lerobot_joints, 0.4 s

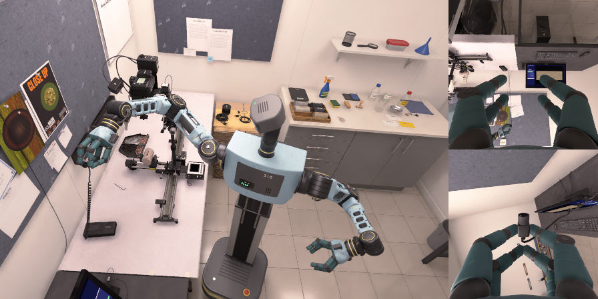R joints 61 125 -37 103 -52 47 -6, 425 -537 793, 92 2 -39, -39 13 -91, 11, tips 19 -13 130, 19 14 131, -19 5 127, -19 -4 127. L joints -46 32 57 136 110 -94 -156, 266 300 461, 27 -74 -62, 94 34 0, 50, tips 19 33 131, 19 -33 131, -19 -33 131, -19 33 131. Torso joints 923. Base. Camera 854 48 1461, -70 -20 -68, -34 94 8
{"right_j1.pos": 60.8, "right_j2.pos": 125.4, "right_j3.pos": -36.6, "right_j4.pos": 103.0, "right_j5.pos": -51.9, "right_j6.pos": 47.2, "right_j7.pos": -5.7, "right_grip.pos": 10, "right_thumb_x.pos": 19.2, "right_thumb_y.pos": -12.7, "right_thumb_z.pos": 129.5, "right_index_x.pos": 18.6, "right_index_y.pos": 14.1, "right_index_z.pos": 130.7, "right_middle_x.pos": -18.6, "right_middle_y.pos": 5.0, "right_middle_z.pos": 127.2, "right_ring_x.pos": -18.6, "right_ring_y.pos": -4.2, "right_ring_z.pos": 127.4, "left_j1.pos": -46.1, "left_j2.pos": 32.3, "left_j3.pos": 57.5, "left_j4.pos": 135.5, "left_j5.pos": 110.4, "left_j6.pos": -93.6, "left_j7.pos": -155.7, "left_grip.pos": 45, "left_thumb_x.pos": 19.0, "left_thumb_y.pos": 33.2, "left_thumb_z.pos": 131.1, "left_index_x.pos": 18.6, "left_index_y.pos": -33.2, "left_index_z.pos": 130.9, "left_middle_x.pos": -18.6, "left_middle_y.pos": -32.6, "left_middle_z.pos": 131.2, "left_ring_x.pos": -18.6, "left_ring_y.pos": 33.1, "left_ring_z.pos": 130.6, "t1.pos": 922.9, "forward.pos": 0.0, "left.pos": 0.0, "turn_left.pos": 0.0}

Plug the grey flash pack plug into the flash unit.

{"right_j1.pos": 46.7, "right_j2.pos": 128.7, "right_j3.pos": -20.1, "right_j4.pos": 91.0, "right_j5.pos": -46.8, "right_j6.pos": 45.3, "right_j7.pos": 20.9, "right_grip.pos": 0, "right_thumb_x.pos": 18.3, "right_thumb_y.pos": 17.3, "right_thumb_z.pos": 110.4, "right_index_x.pos": 19.1, "right_index_y.pos": -30.9, "right_index_z.pos": 93.2, "right_middle_x.pos": -18.6, "right_middle_y.pos": -29.0, "right_middle_z.pos": 97.3, "right_ring_x.pos": -18.6, "right_ring_y.pos": 29.6, "right_ring_z.pos": 98.0, "left_j1.pos": -46.1, "left_j2.pos": 32.3, "left_j3.pos": 57.4, "left_j4.pos": 135.4, "left_j5.pos": 110.4, "left_j6.pos": -93.6, "left_j7.pos": -155.8, "left_grip.pos": 45, "left_thumb_x.pos": 18.9, "left_thumb_y.pos": 33.2, "left_thumb_z.pos": 131.1, "left_index_x.pos": 18.6, "left_index_y.pos": -32.7, "left_index_z.pos": 130.6, "left_middle_x.pos": -18.6, "left_middle_y.pos": -32.3, "left_middle_z.pos": 131.1, "left_ring_x.pos": -18.6, "left_ring_y.pos": 33.4, "left_ring_z.pos": 130.7, "t1.pos": 923.3, "forward.pos": 0.1, "left.pos": 0.1, "turn_left.pos": 0.0}
